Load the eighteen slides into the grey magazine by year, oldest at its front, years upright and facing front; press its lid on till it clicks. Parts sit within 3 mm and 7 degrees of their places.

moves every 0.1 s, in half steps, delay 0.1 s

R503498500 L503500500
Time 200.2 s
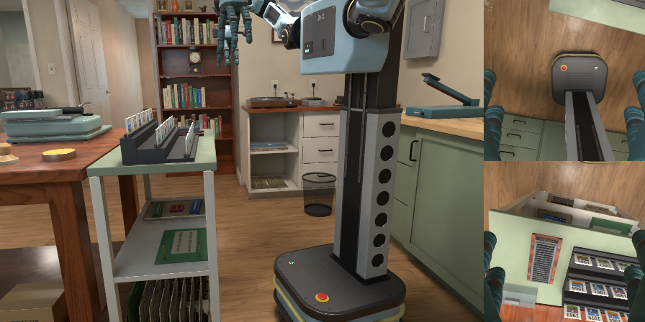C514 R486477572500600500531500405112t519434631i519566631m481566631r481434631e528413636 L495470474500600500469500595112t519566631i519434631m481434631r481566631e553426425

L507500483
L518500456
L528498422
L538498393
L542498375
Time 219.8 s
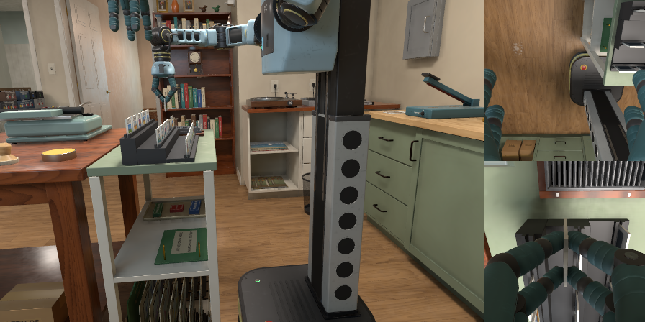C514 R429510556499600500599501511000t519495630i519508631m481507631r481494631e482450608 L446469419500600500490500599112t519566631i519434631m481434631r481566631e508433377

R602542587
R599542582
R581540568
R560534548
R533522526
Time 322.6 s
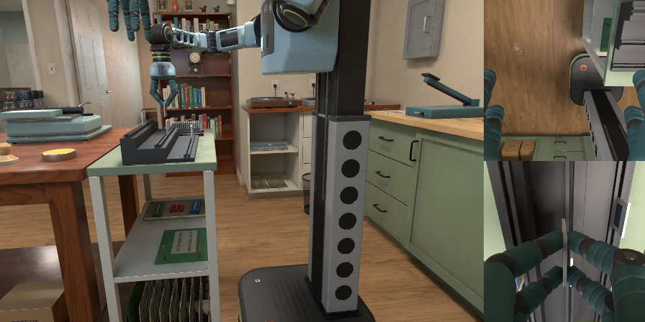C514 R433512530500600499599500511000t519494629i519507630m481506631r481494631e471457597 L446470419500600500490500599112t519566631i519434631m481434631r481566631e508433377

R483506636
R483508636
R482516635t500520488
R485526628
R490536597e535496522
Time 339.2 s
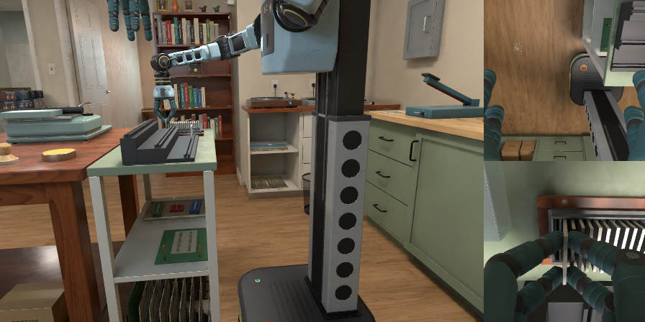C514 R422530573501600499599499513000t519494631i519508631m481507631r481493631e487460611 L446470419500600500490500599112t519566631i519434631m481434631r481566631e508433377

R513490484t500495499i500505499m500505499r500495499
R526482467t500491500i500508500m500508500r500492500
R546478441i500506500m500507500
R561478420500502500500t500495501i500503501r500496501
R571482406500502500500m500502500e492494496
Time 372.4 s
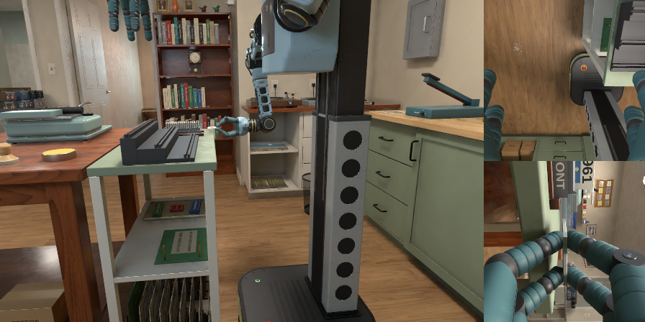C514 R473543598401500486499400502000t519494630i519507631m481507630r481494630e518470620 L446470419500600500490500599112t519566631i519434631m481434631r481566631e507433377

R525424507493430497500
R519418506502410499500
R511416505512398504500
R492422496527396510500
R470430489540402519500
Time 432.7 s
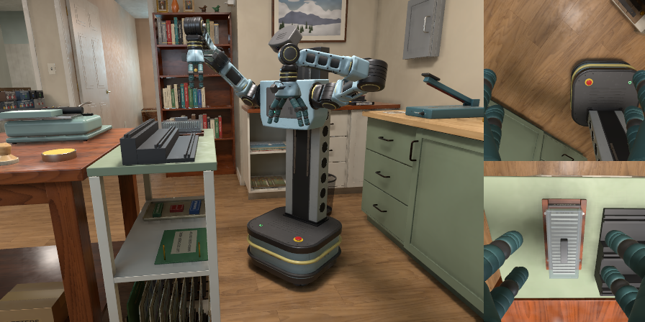C514 R454497577499600499512499401069t519457631i519543631m481543631r481457631e470470648 L539530526500600500428500570112t519566631i519434631m481434631r481566631e613493534

hold
hold
hold
hold
hold
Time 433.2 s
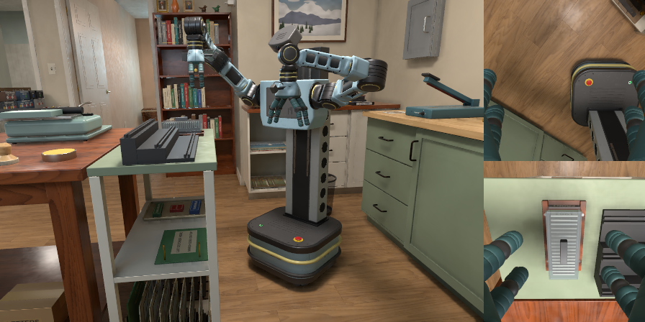C514 R455497577499600499512499401069t519457631i519543631m481543631r481457631e470469648 L539530526500600500428500570112t519566631i519434631m481434631r481566631e613493534

hold
hold
hold
hold
hold
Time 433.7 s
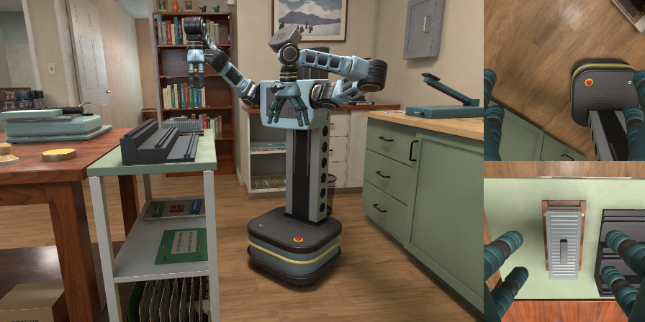C514 R455497577499600499512499401069t519457631i519543631m481543631r481457631e470469648 L539530526500600500428500570112t519566631i519434631m481434631r481566631e613493534

done
